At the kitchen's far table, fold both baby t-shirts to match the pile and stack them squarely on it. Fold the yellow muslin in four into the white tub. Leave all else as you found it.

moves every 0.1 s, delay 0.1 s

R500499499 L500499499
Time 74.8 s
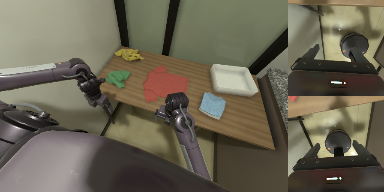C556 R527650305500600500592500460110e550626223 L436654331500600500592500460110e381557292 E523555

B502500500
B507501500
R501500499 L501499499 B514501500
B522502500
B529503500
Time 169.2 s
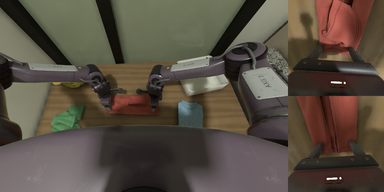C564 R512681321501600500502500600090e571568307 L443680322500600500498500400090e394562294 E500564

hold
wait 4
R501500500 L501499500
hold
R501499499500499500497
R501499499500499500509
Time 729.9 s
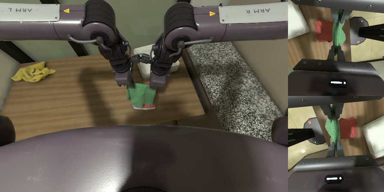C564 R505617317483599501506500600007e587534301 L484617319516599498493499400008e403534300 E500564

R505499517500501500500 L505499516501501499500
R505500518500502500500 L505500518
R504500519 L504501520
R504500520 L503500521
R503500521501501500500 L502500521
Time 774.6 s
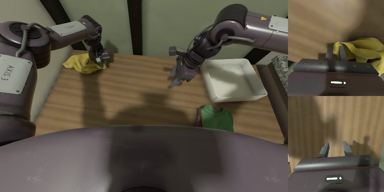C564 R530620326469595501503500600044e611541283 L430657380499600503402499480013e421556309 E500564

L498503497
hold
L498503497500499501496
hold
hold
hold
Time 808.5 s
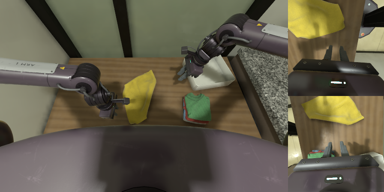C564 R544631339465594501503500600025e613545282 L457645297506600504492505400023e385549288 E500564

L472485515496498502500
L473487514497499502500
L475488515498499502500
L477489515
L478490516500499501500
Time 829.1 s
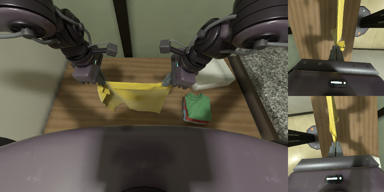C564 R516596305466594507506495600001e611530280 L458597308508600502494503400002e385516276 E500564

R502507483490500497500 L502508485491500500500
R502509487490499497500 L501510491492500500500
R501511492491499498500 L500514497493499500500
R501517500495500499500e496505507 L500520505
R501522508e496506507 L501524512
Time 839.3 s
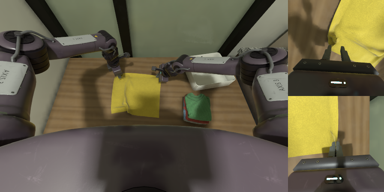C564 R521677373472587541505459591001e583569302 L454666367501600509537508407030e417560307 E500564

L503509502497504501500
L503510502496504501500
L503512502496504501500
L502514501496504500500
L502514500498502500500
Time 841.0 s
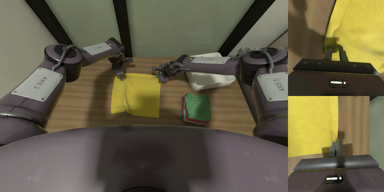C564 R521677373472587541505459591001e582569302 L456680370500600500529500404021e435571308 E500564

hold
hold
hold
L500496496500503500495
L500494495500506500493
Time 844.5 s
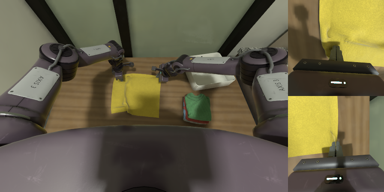C564 R521677373472587541505459591001e582569302 L456682367500600501508501400000e432570308 E500564

L499502495
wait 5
L499503496
hold
hold
L499502496499500500508
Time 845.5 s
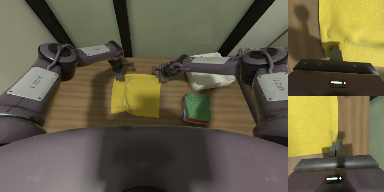C564 R521677373472587541505459591001e582569303 L456682367500600501508501400000e432570309 E500564

hold
hold
hold
L499502497
hold
L499502497500500500506
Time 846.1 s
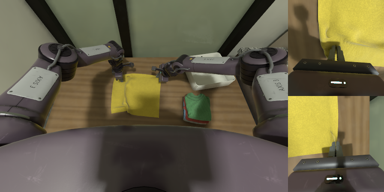C564 R521677373472587541505459591001e582569303 L456682367500600500508500400006e432570309 E500564

hold
hold
hold
L499501498500500500506
hold
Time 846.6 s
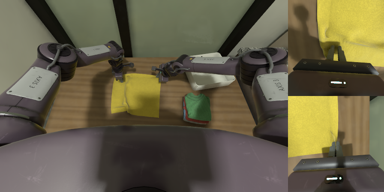C564 R521677373472587541505459591001e582569303 L457682366500600500508500400017e431570309 E500564

hold
hold
L499501498499500500507
hold
hold
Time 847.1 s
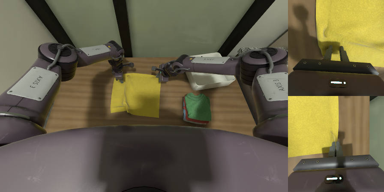C564 R521677373472587541505459591001e582569303 L457682366500600500508500400024e432570309 E500564

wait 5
L499500498
hold
hold
L499497498
L499495497501499500496
L499495498
L499495499
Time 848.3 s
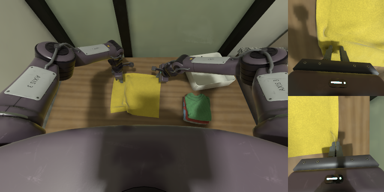C564 R521677373472587541505459591001e582569302 L456681366500600500509501400024e430569308 E500564

L500496503
L499497506
L499498508
L498498508
L499499504
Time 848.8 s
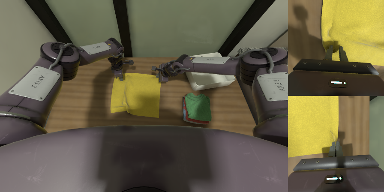C564 R521677373472587541505459591001e582569302 L456680370500600500508500400020e434570308 E500564

L499500501
L499502499
L499503498
L500502497
hold
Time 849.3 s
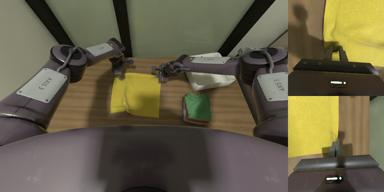C564 R521677373472587541505459591001e582569302 L456681371500600500508500400020e438572308 E500564

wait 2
L498499497
L499501497
L499502497
L500502497
L500502496
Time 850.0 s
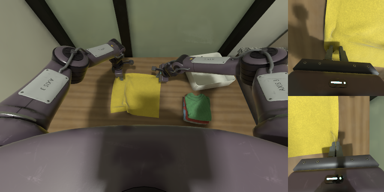C564 R521677373472587541505459591001e582569302 L456682371500600501509501400020e439573308 E500564

L499502496
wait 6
L500501496
hold
hold
L499501497499500500495
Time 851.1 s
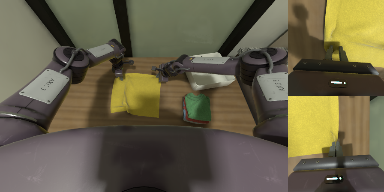C564 R521677373472587541505459591001e582569303 L456682372500600501509501400020e439573308 E500564

hold
hold
hold
L500502495500500499500
hold
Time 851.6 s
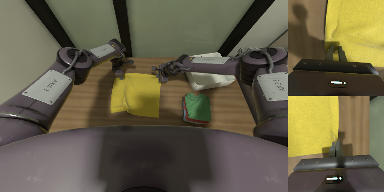C564 R521677373472587541505459591001e582569303 L456682372499600500509500400015e441574308 E500564

L499501495500500500496
hold
hold
L500502495
L500502495499500499497
L500502495499500499497
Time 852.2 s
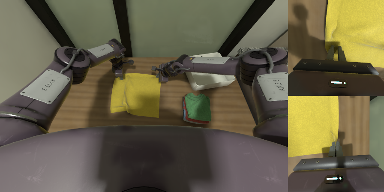C564 R521677373472587541505459591001e582569303 L456682372500600501509501400009e441574308 E500564

hold
L499501494
L499501494500500500497
L499502495
L499502496500501500504
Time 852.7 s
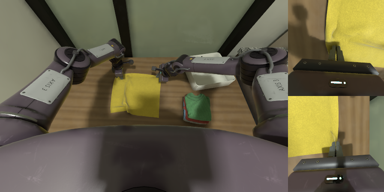C564 R521677373472587541505459591001e582569303 L456682372500600501509501400003e440573308 E500564

hold
L499502495499500500495
hold
L499502496500500500500
hold
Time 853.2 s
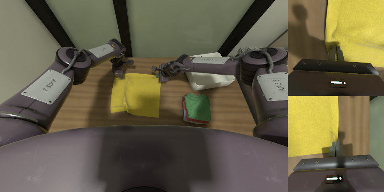C564 R521677373472587541505459591001e582569303 L456682372500600500509500400003e441574308 E500564

hold
hold
L499501495
hold
L499502496
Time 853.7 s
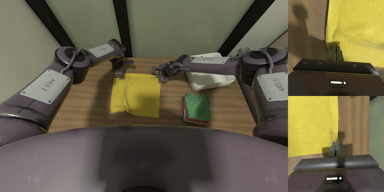C564 R521677373472587541505459591001e582569303 L456682372500600500509500400001e440573308 E500564

hold
hold
hold
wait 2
R499497499 L498495495502498500500
R500495499 L498488496505496499500
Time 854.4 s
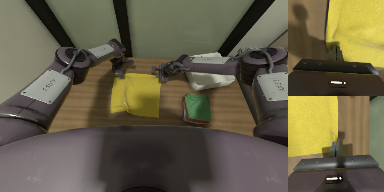C564 R521677373472587541505459591001e582569303 L456682372500600501509501400001e437572308 E500564

R500493499 L497484498507495497500
R499492498 L498483499508494496500
R499492498 L497484500509493495500
R500491499 L495486502509493494500
R500491499 L493489503508494494500
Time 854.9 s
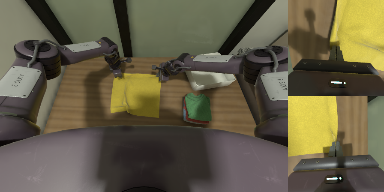C564 R521674373473587541505459591001e584567302 L455674372504599514519513403001e419566307 E500564

R500492498 L491490503508494494500
R500493497 L490491503508494494500
R500493496 L489493503508494494500
R501494496 L489496503507495495500
R502495498 L489498503506496496500
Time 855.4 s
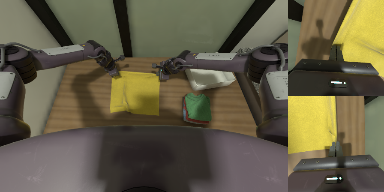C564 R521670372472587541505459591001e586565302 L450670374513595530533524409001e404565300 E500564

R503497499 L492499501
L495499500501498500500
hold
hold
hold
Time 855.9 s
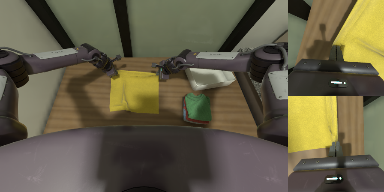C564 R520668372471587541505459591001e587564302 L448669375516592535537527411001e400565297 E500564

hold
hold
L498500499
L500500499
hold
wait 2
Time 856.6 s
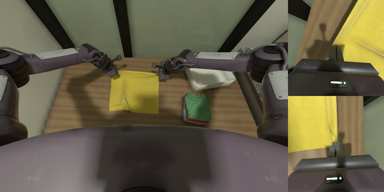C564 R520668372472587541505459591001e587564302 L449669375516592535537527411001e400565298 E500564

hold
R503496496498501499500 L499497498500502503500
R502491494496501499500 L499494497499505504500
R501489493495501499500 L499492496499507505500
R501488493494501499500 L500492496499508505500
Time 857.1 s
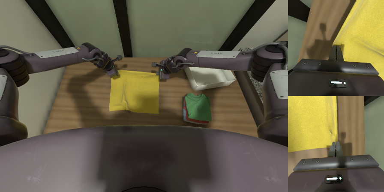C564 R520667371472588538505462592001e587563302 L449668374515593534533528410001e400564298 E500564

R500487492494501499500 L501492495499508505500
R500487490494500499500 L502491495499509505500
R500485490495500500500 L501490494499509506500e507489506
R499484489495500501500 L501489494499509505500
R500483487496500501500 L501489493498510505500
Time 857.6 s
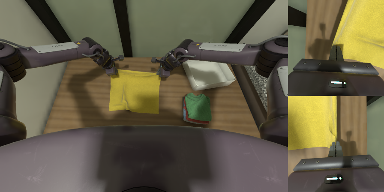C564 R520660366473592529506472596001e588558302 L450664372512594531516529405001e401560300 E500564

R500483487497500501500e504489499 L501488492498510506500
R500482486497499502500 L501486491498511506500
R500481484497499502500 L501487490498511505500
R500481483497500502500 L501486489498512505500
R500480483497500502500 L500485488498512505500
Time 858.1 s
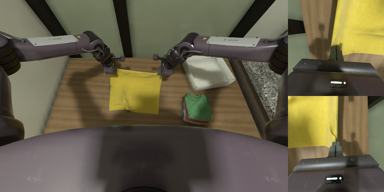C564 R520650358470593522506478597001e594552299 L450657368507597525491525404001e402553301 E500564

R500480482496499502500 L499484487498512505500
R500480483496500501500 L500484486498513505500
R500480483497500501500 L500483485498513506500
R500480482497500501500 L499483485498513506500
R500480481497500501500 L499482485498513505500
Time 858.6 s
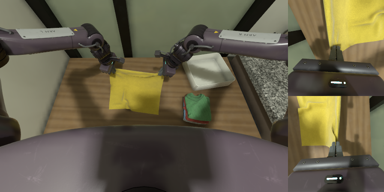C564 R520639349467593517506485599001e600548295 L450648361503598520465520408001e400545300 E500564

R499479481497500501500 L500482484497513505500
R499480481496500501500e505490495 L500481483497513504500e501485499
R499480481496499501500e504489495 L500481483497514502500e499484497
R500480481497499501500 L500481483497514502500e496487495
R499480481497500501500 L500481483496514502500e497490496
